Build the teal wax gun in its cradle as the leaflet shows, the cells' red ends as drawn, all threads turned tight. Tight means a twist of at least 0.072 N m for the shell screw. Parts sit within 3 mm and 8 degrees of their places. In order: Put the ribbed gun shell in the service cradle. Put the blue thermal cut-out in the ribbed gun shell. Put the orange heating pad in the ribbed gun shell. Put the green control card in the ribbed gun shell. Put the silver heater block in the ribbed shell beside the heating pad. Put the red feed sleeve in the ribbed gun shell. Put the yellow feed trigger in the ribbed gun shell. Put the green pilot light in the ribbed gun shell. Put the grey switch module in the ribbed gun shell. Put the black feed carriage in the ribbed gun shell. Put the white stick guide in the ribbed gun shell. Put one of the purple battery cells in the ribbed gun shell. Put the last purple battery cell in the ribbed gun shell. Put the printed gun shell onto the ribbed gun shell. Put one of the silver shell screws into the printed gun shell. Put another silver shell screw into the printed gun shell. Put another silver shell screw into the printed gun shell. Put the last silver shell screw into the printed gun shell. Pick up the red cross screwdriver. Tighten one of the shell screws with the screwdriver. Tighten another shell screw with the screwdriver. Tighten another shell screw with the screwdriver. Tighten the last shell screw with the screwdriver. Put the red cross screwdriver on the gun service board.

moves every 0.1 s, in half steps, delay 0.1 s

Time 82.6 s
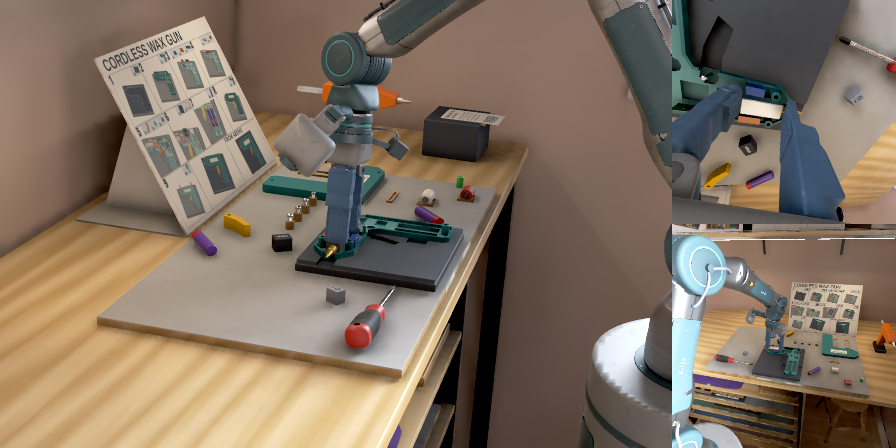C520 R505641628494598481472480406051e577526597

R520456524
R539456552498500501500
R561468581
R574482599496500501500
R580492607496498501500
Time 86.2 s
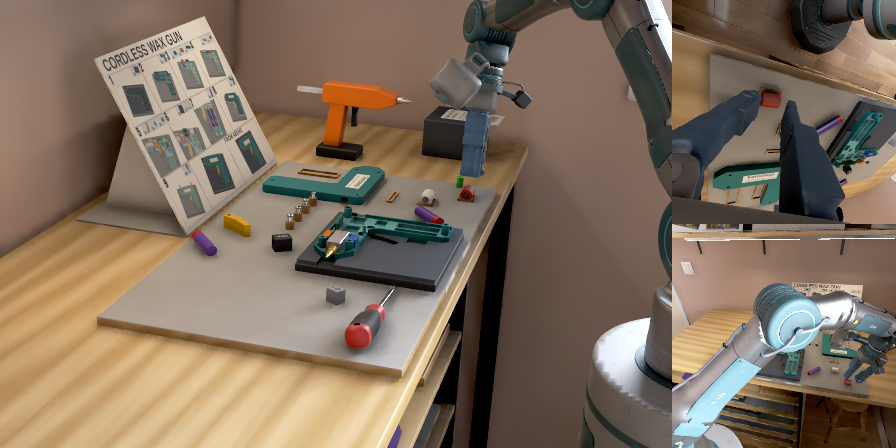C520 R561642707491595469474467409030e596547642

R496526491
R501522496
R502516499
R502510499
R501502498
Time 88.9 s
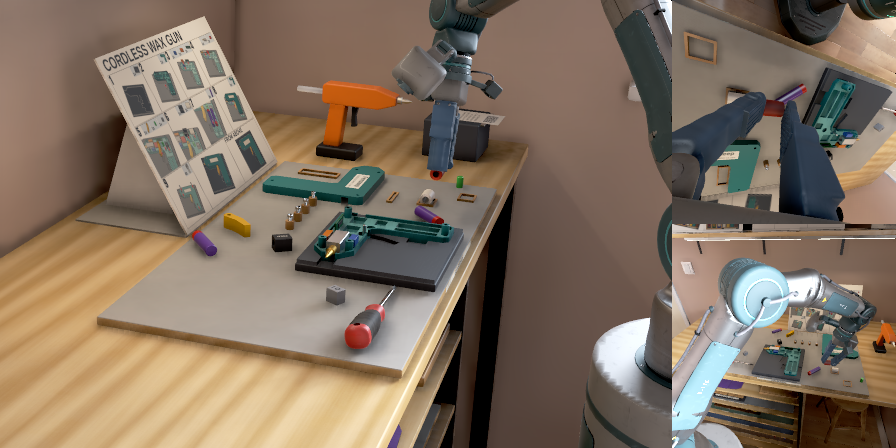C520 R541633682492595469473468409024e590534625

R414496391
R415498389
R415498389
R417498394499498502500
R421502403
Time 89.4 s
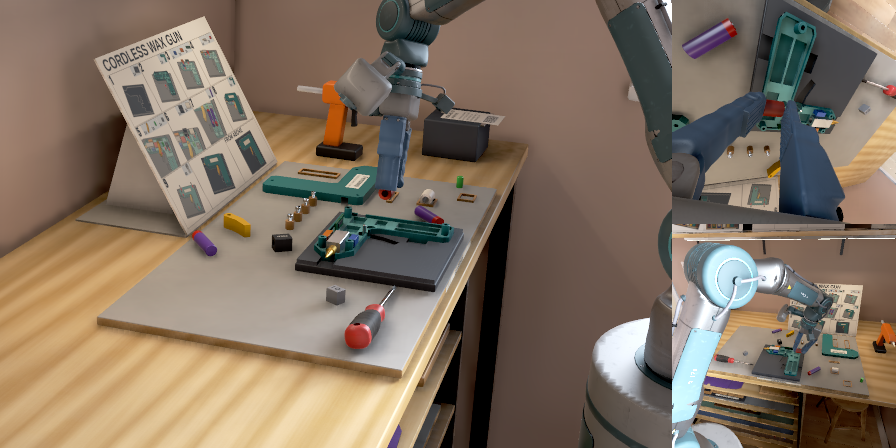C520 R517633652492595469473468409024e582529612

R434512417
R448520434
R469528460
R488532482
R499522496
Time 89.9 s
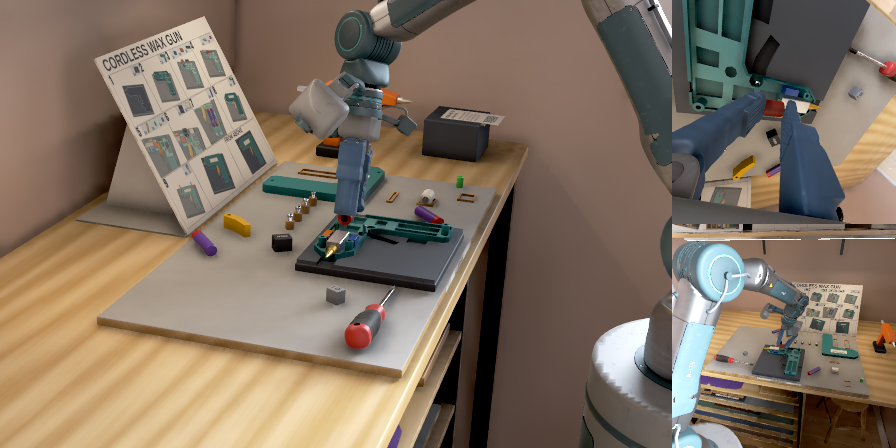C520 R507640641492595469473468409024e576530608

hold
hold
hold
hold
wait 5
R502504499499500502500
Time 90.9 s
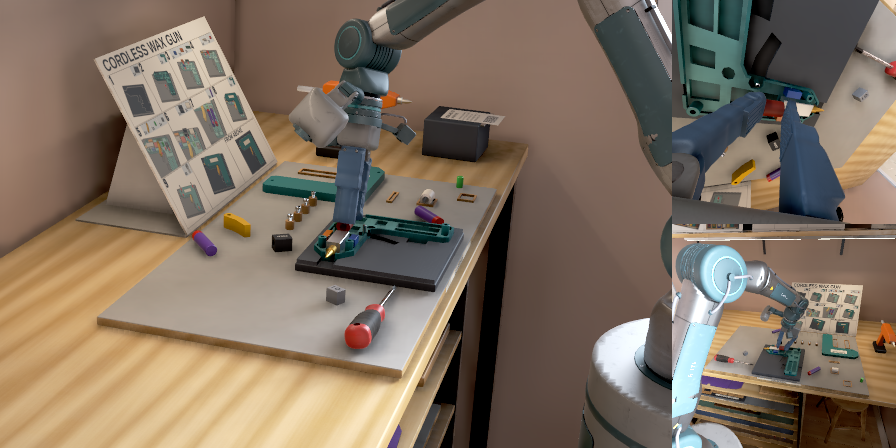C520 R507640641492595469473468409024e576530608

R502510499
R502510499
R501506498500502500500
R501504498
R501504496
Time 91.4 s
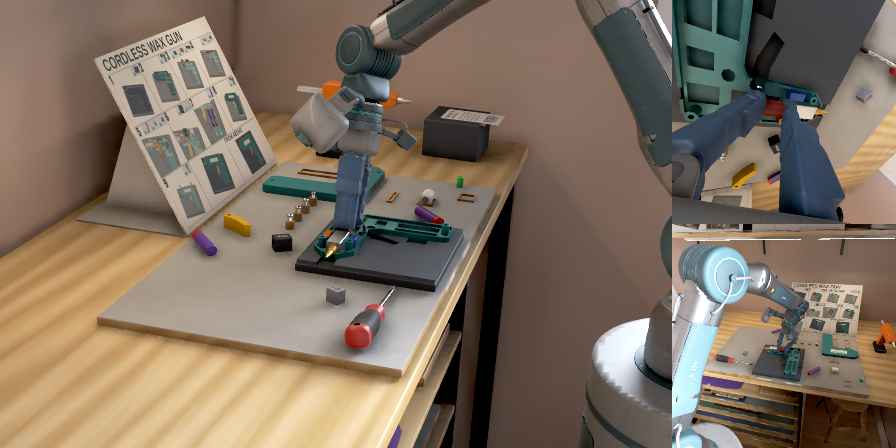C520 R507643641491594468473467410024e575531609

R502502499
R502500499
hold
hold
R501498496
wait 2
R501498496500500500510
R501498496500500500503
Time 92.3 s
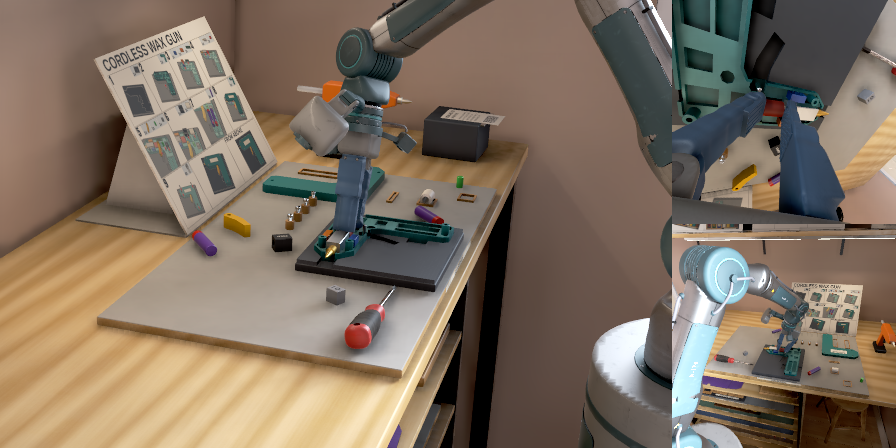C520 R508643641491594468473467410024e575531609

hold
hold
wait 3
R501492498
R501484496
R501470496
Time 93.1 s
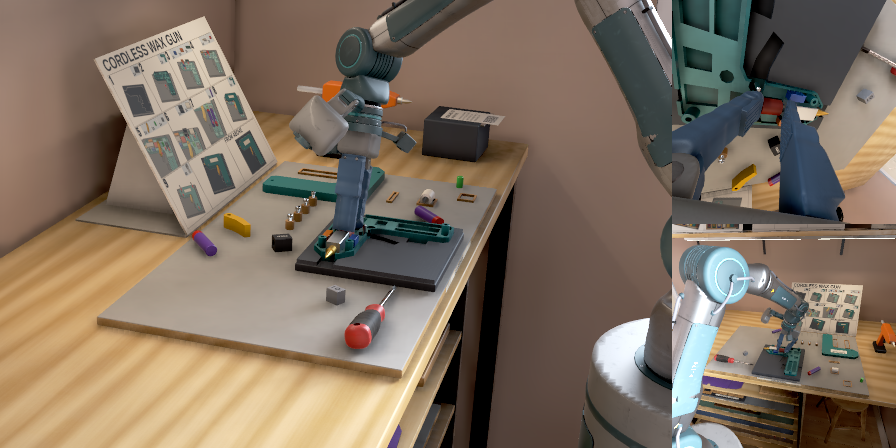C520 R507642641491594468473467410027e575531608

R496462499500500500494
R465468515502510501500
R426484534502520499500
R393496547503528497500
R379498554505534497500
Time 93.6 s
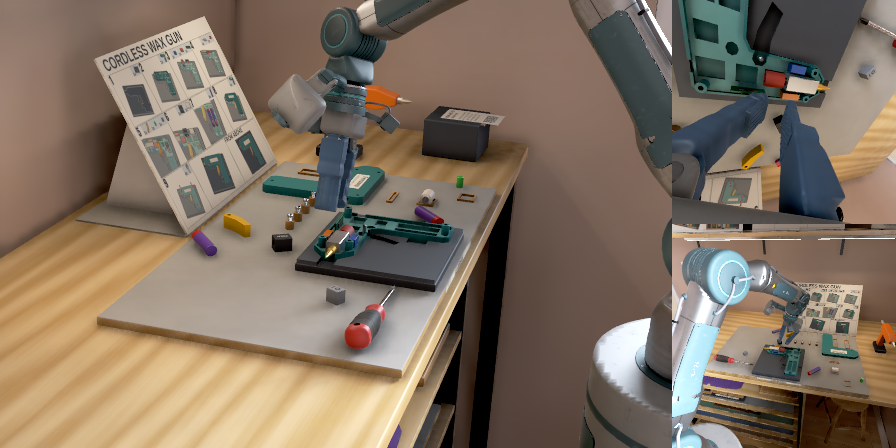C520 R494637647489595471462469413021e570536611

R377498555505536497500
R384500551504534499500
R398508544504528501500
R419514536503522503500
R446522524503516503500
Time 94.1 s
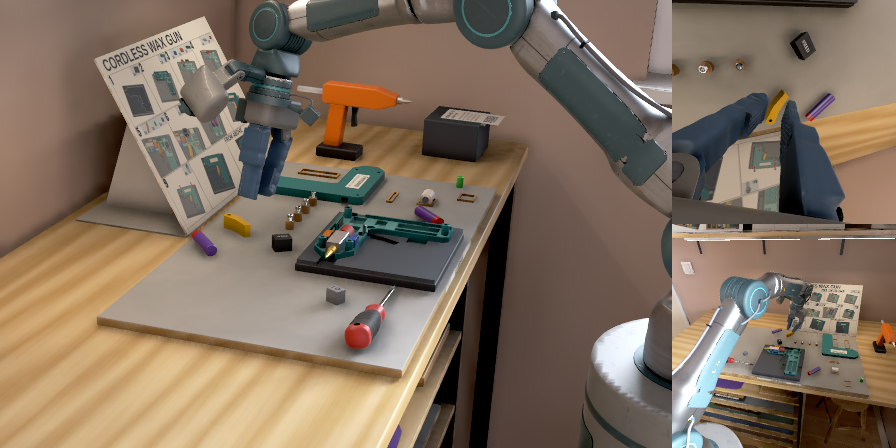C520 R467639660484596477440472425021e553556619

R470526512
R489518503501504502500
hold
hold
R502496499502500501500
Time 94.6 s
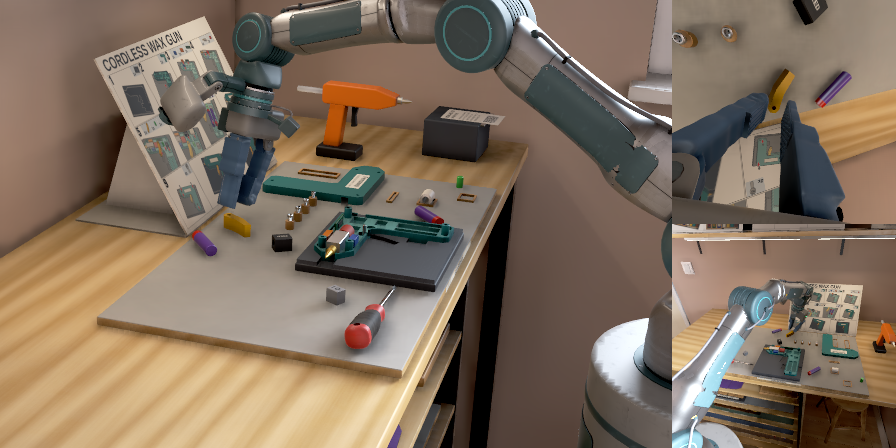C520 R463643661482596479437472427021e550561620

hold
hold
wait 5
R499510496
R496524493
R498530493
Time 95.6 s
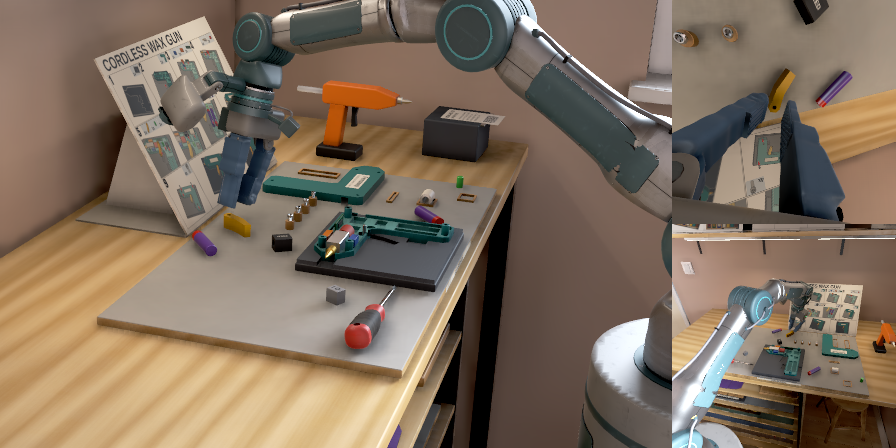C520 R463644661482596479437473427021e550562620

R499522496
R502514499
R502510499
hold
R503500497
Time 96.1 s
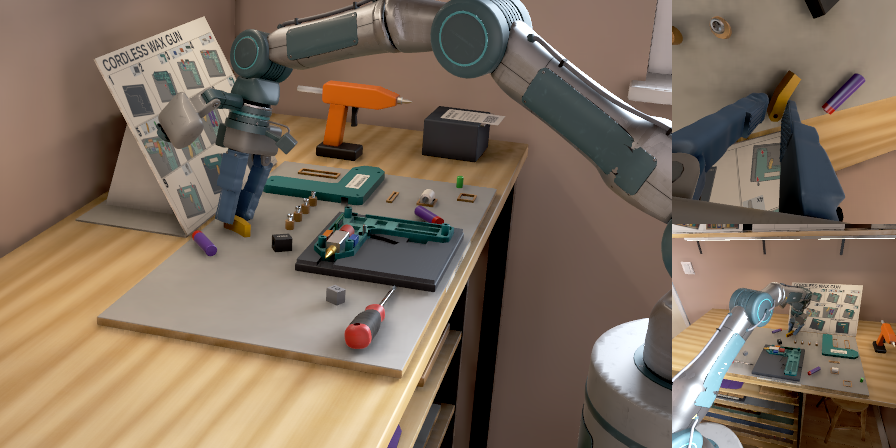C520 R462650661482596479437473427021e549563621

hold
hold
hold
R502496499500500500479
hold
hold
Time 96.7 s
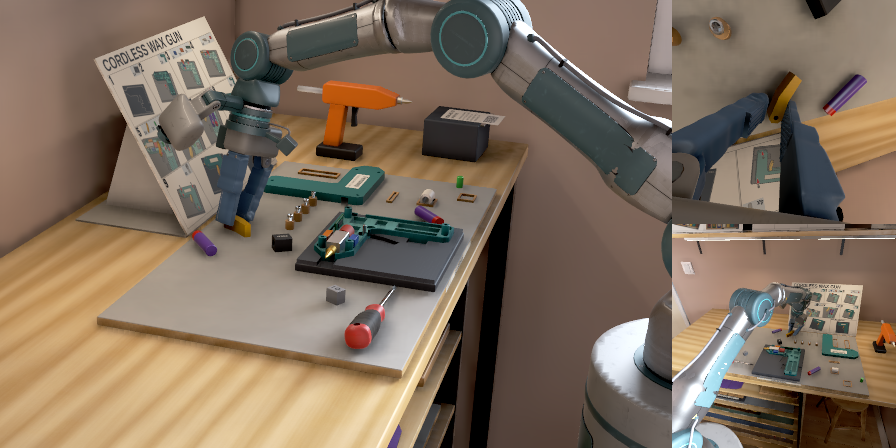C520 R462650661482596479437473427015e549563621

hold
hold
hold
R501490496
R501480496
R501466496
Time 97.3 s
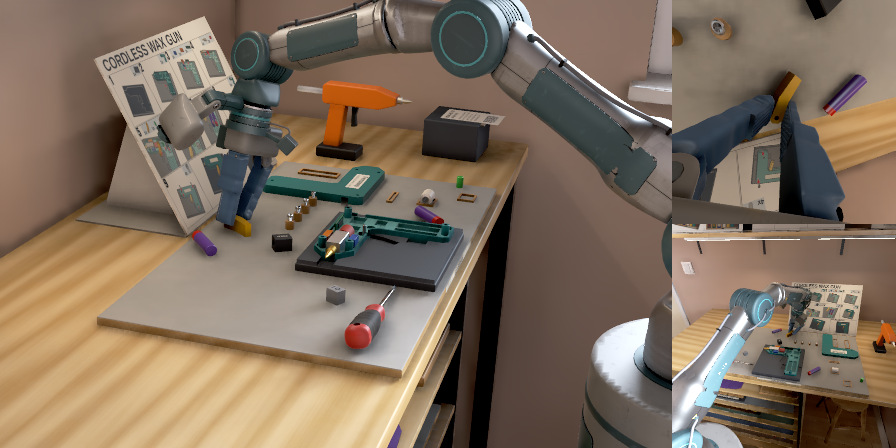C520 R462649661482596479437473427014e549562621

R507458496
R530448490500494500500
R559446481500488500500
R593454472500482500500
R616470464498476499500
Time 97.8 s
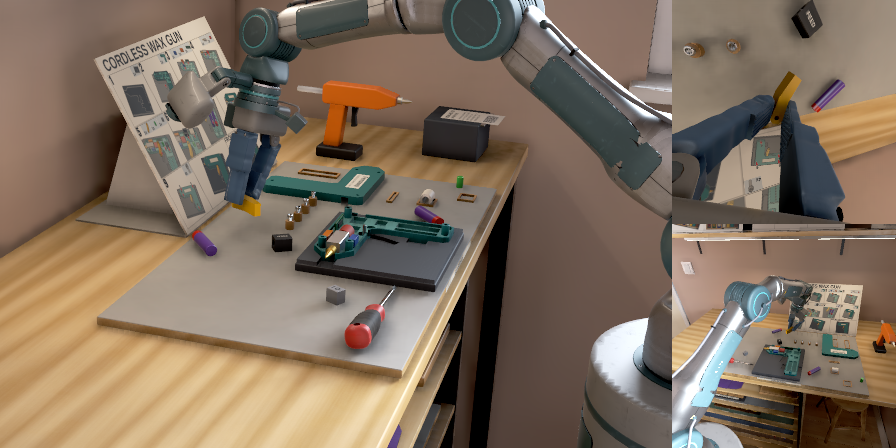C520 R470638659483596478441472424014e558549617

R630486459496472499500
R632494460496472499500
R625498462498474499500
R616498464498476499500
R600500470498478499500
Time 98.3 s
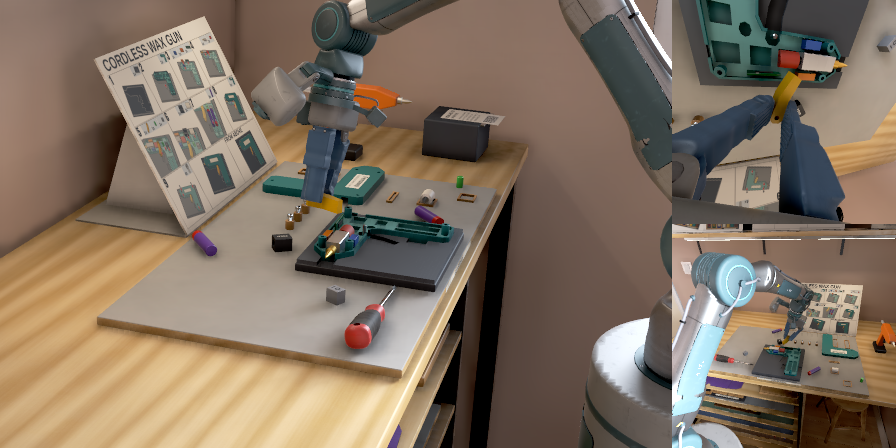C520 R501636649487596473460470413014e576531609

R582502475498482499500
R552512483499488498500
R525518490499494498500
R507516496
hold
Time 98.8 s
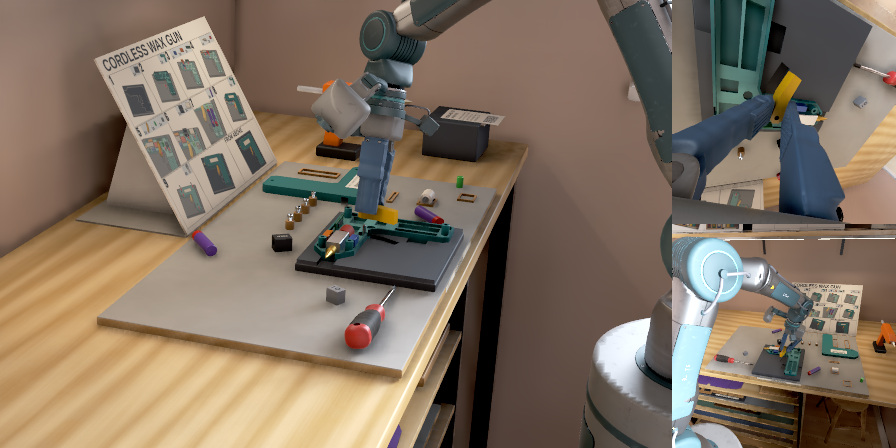C520 R516638645491595471470469410014e581528608

hold
hold
hold
hold
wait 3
R503500497498500501500
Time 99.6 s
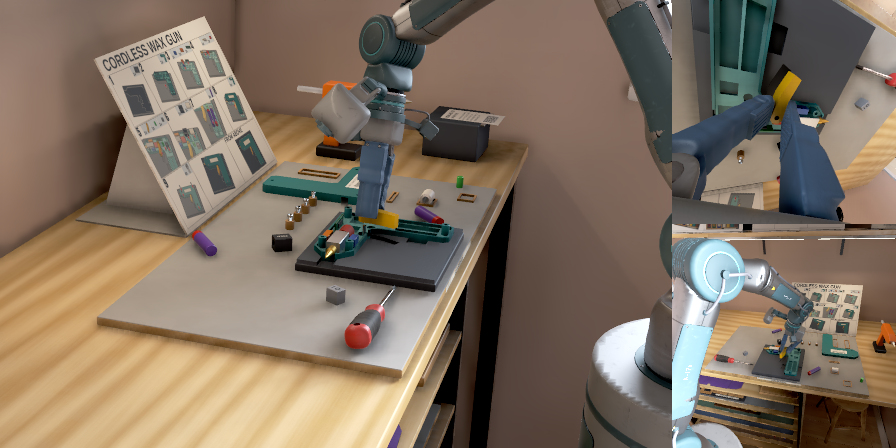C520 R516639645491595471470469410014e581528608

R501502496496502501500
R502504499
R501504498498500499500
R501502498
R501502498
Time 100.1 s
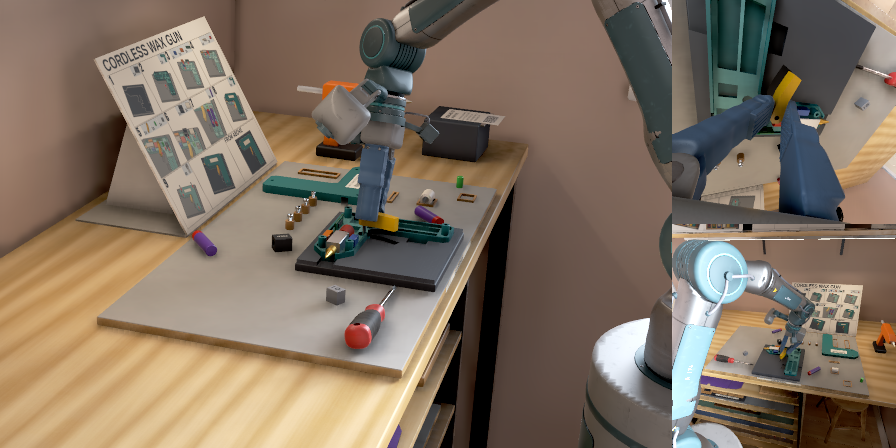C520 R516640645490594468469467411014e580529609

R502502499
R503502497
R501502496
hold
hold
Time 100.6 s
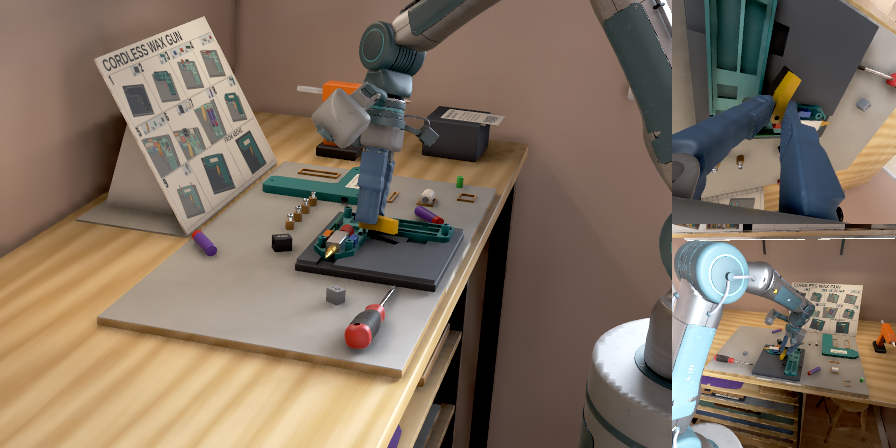C520 R516641645490594468469467411014e580529609

hold
R501504498
R501510498
R501512498
R501508496
R503506497
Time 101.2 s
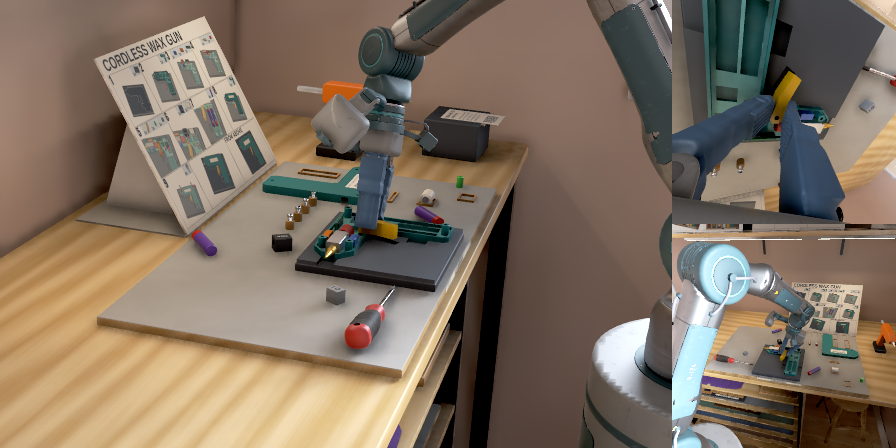C520 R516644645490594468469467411014e579530610

R503504497
R501504498
R501502498
hold
hold
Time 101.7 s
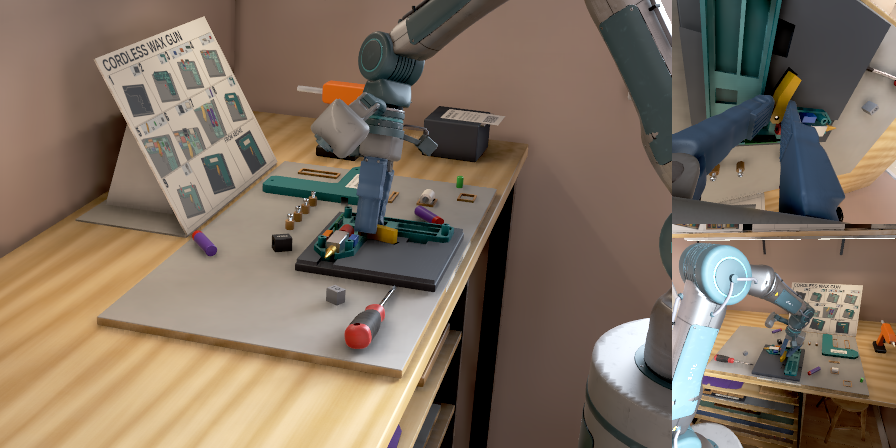C520 R516645645490594468469467411014e579530610

R501498496
hold
hold
R501498496500500500510
R501498496500500500503
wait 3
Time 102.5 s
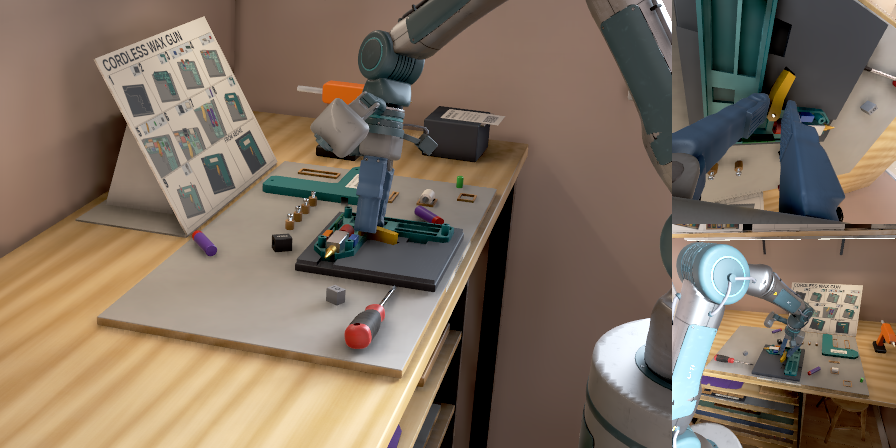C520 R516645645491594468469467411017e579530610

hold
hold
hold
hold
hold
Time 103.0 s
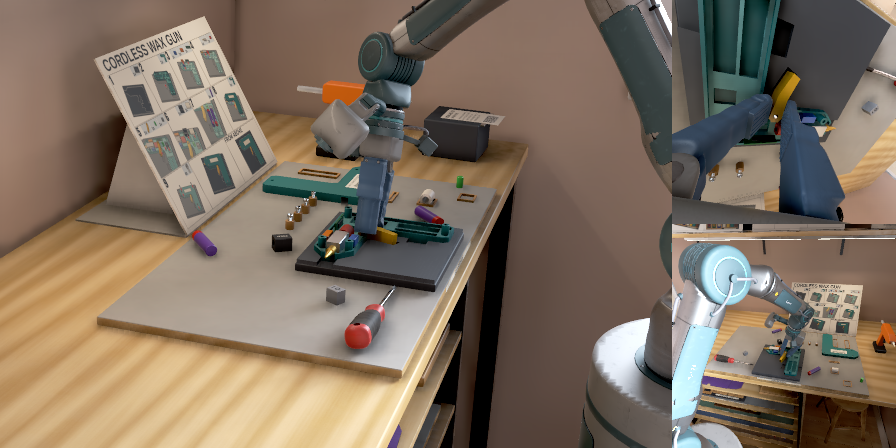C520 R516645645490594468469467411017e579530610

hold
hold
R501492498
R501482496
R501470496
R506462502500504500500
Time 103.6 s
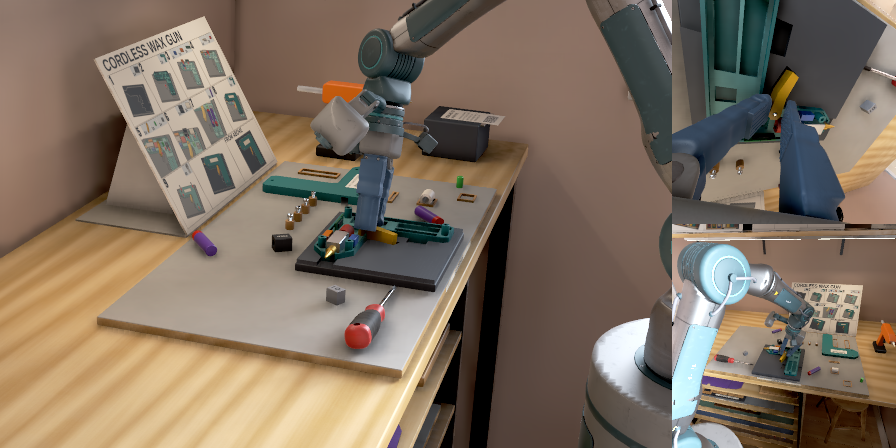C520 R516642645490594468469467411017e580529609

R517460528503518497500
R532464557506534493500
R549476586507552490500
R557488603510564488500
R562496613509570490500
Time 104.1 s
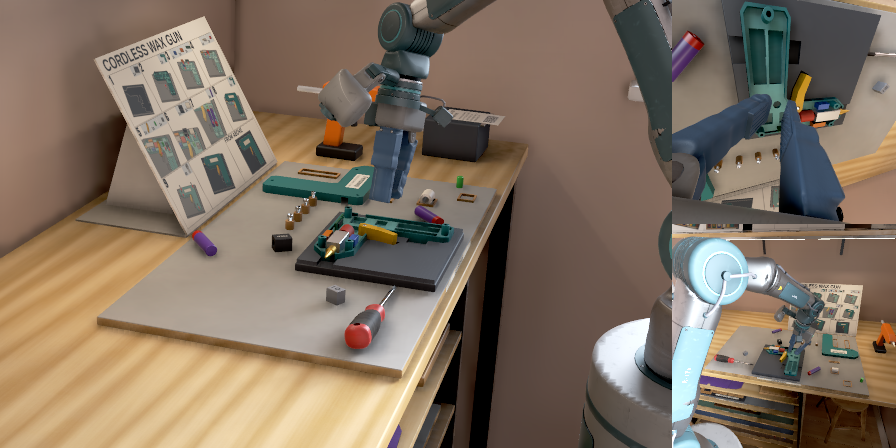C520 R524636661487596476439474425017e586527612

R564498615508572492500
R564498615510574494500
R564498615510574494500
R562496615509572498500
R564498615508572500500
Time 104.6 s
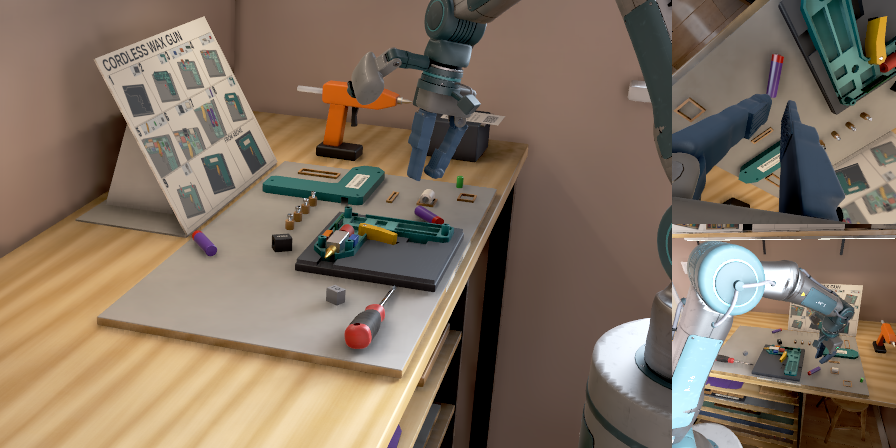C520 R540636690482598493405481475017e593529620

R564498615508572502500
R562498615507572504500
R557502607504568507500
R554510598504562509500
R544518581504552507500
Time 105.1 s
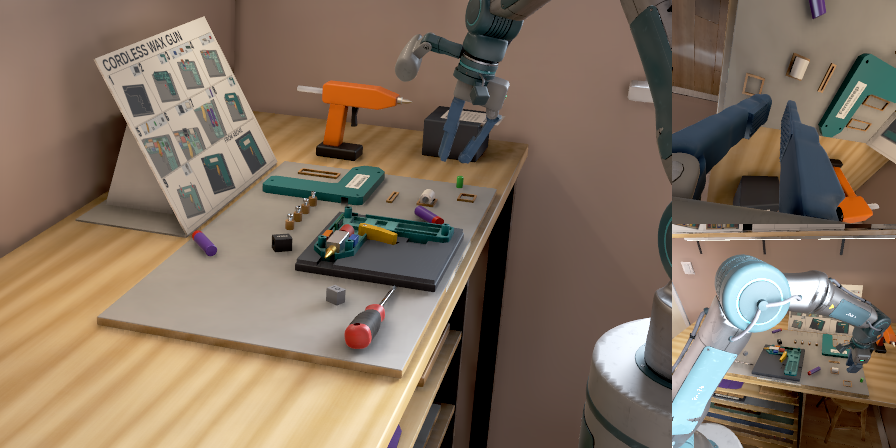C520 R556637720478597509410476537017e599535631

R534524563505540505500
R521528537503524505500
R512528518503512503500
R505518505
hold
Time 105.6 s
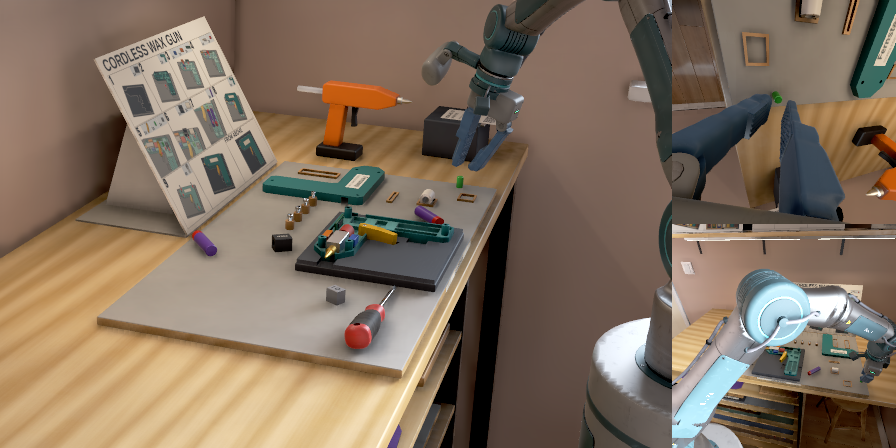C520 R560644728477596514418473550017e600539636

hold
hold
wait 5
R498510499
R494522500
R496528501
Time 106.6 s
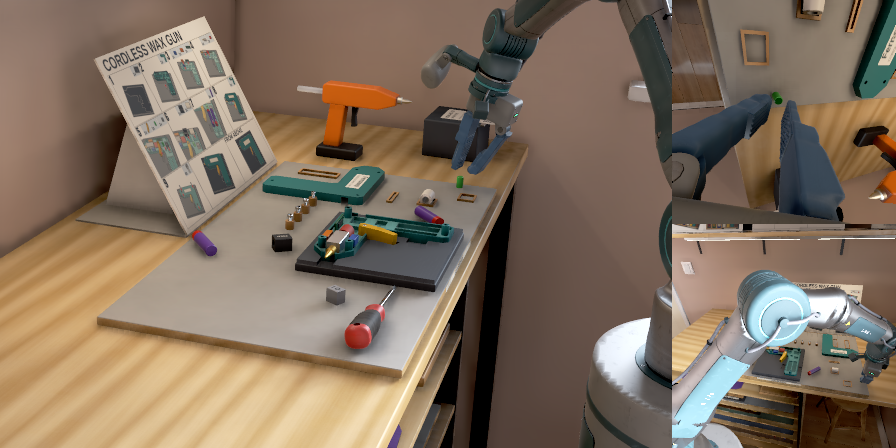C520 R559647728477596514418473550017e600540637

R498522499
R503514497
R503508497
R503504497
hold
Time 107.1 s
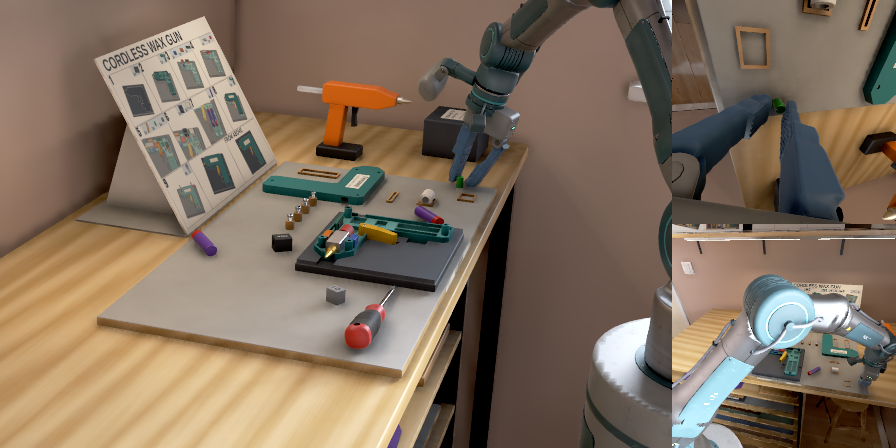C520 R559650728477596514418473550017e599542639

hold
R501496498500500500483
hold
hold
hold
hold
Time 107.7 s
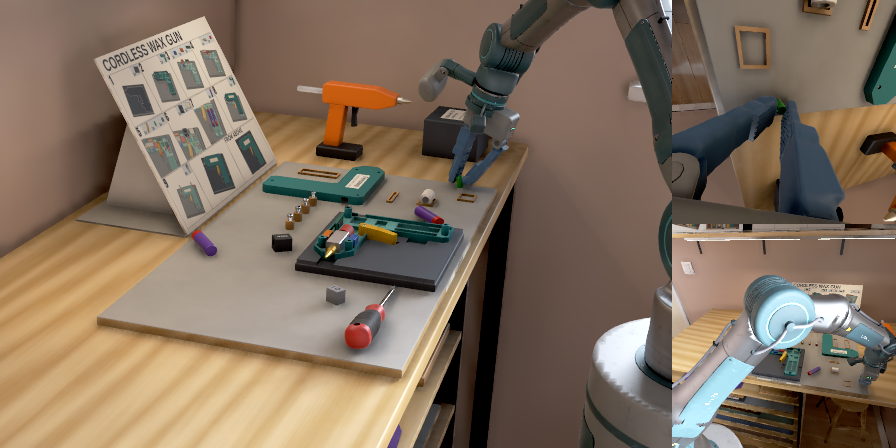C520 R559650728477596514418473550010e599542639

hold
R503490497
R503480497
R501466498
R498456493
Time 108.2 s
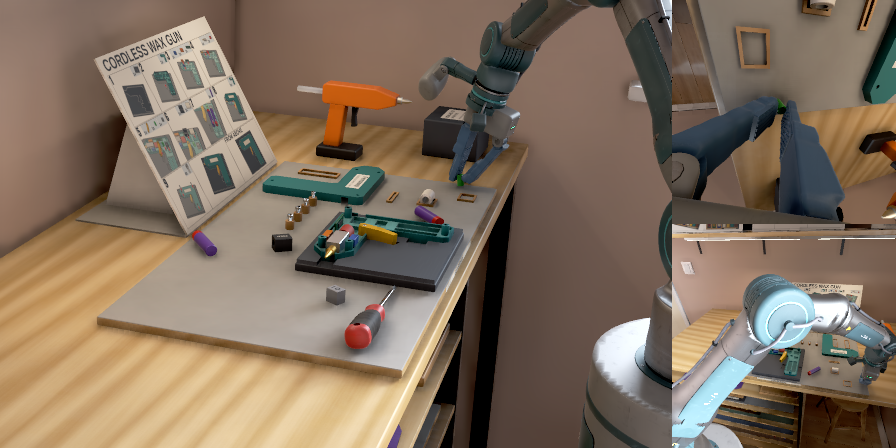C520 R559648728477596514418473550010e600541638

R487446473500498500500
R473442447500496500500
R452450418500492500500
R440466396499488502500
R433482384499486502500
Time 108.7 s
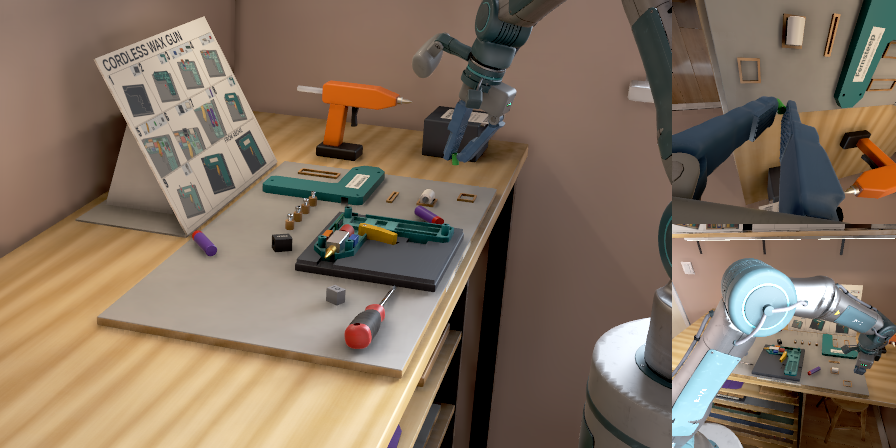C520 R552636716477596514416473547010e598531625

R434492380499488502500
R432496379499488502500
R429498381499486502500
R429498381499486502500
R431500381499488504500
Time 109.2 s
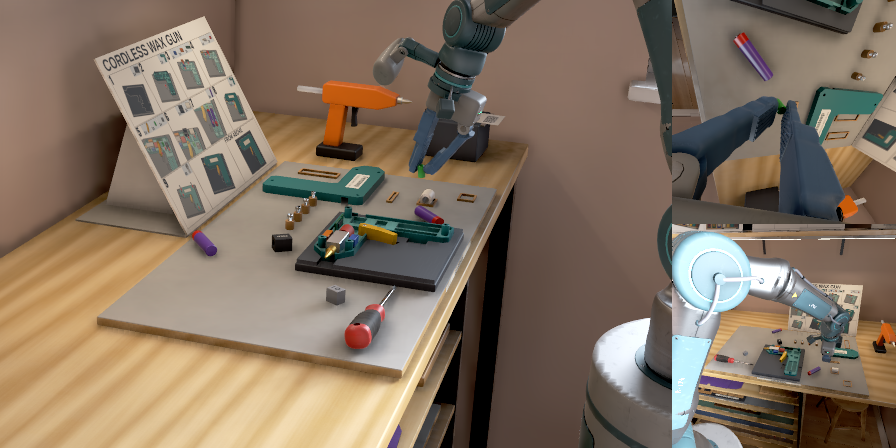C520 R534635687474596512411472537010e595523609

R436500387499488504500
R440502394499488504500
R450512411499490502500
R460520429499492502500
R476530458
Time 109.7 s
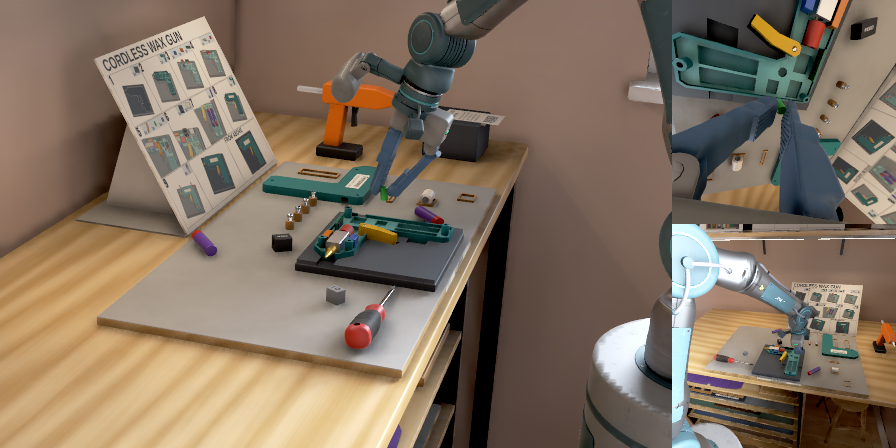C520 R519637661472595510409470528010e591520599

R491532481
R499520496
hold
hold
hold
hold
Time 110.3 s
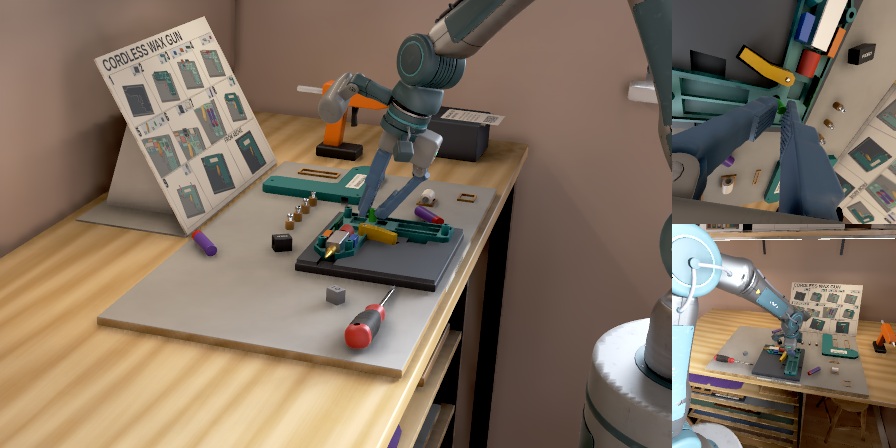C520 R516642658471595509409470527010e589521600

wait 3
R499504498502500509500
R499510498504500514500
R502510501505500512500
R502504499
R501502498
